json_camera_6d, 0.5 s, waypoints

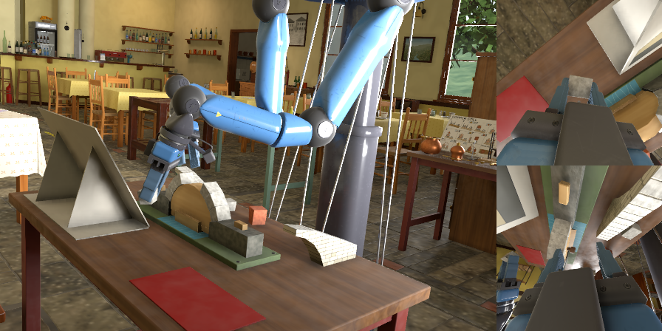R -172 -10 1372, 15 97 -19, 45 11 89, 64. L -222 61 1095, -42 89 18, 11 -15 98, 39. Base. Camera 1227, 8 -98 -20
{"right": {"position": [-0.172, -0.010, 1.372], "rotation": [-0.882, 0.220, 0.417, 0.447, 0.106, 0.888], "gripper": 0.064}, "left": {"position": [-0.222, 0.061, 1.095], "rotation": [-0.901, -0.432, 0.033, 0.107, -0.149, 0.983], "gripper": 0.039}, "base": [0.000, 0.000, 0.000]}

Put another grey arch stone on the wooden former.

{"right": {"position": [-0.090, 0.040, 1.430], "rotation": [-0.999, 0.014, -0.048, -0.049, -0.091, 0.995], "gripper": 0.064}, "left": {"position": [-0.168, 0.007, 1.209], "rotation": [-0.804, -0.393, 0.447, 0.528, -0.122, 0.841], "gripper": 0.028}, "base": [0.000, 0.000, 0.000]}
